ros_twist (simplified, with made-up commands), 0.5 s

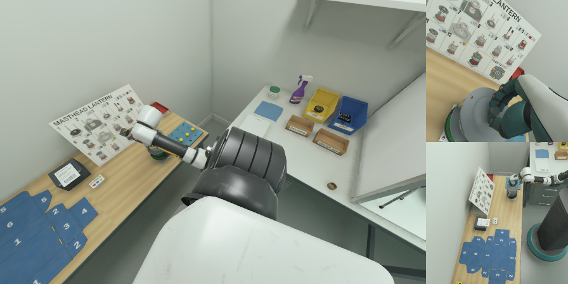R 472 -378 993, 2 -1 -100, 88 -47 2, 11, tips 15 34 124, 24 59 125, 5 60 124, -10 42 56, -22 42 51. Base. Head -69 54. Camera 18 -73 1553, 22 -55 -81, -93 -37 0

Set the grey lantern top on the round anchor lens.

twist: {linear: {x: -0.001, y: 0.000, z: -0.023}, angular: {x: 0.00, y: 0.00, z: 0.00}}
gripper: {position: 0.000}
thumb: {thumb_x: 0.000, thumb_y: 0.000, thumb_z: 0.000}
index: {index_x: 0.000, index_y: 0.000, index_z: 0.000}
middle: {middle_x: 0.000, middle_y: 0.000, middle_z: 0.000}
ring: {ring_x: 0.000, ring_y: 0.000, ring_z: 0.000}
little: {little_x: 0.000, little_y: 0.000, little_z: 0.000}
cmd_vel: {linear: {x: 0.000, y: 0.000}, angular: {z: 0.000}}
head: {pan: 0.00, tilt: 0.00}
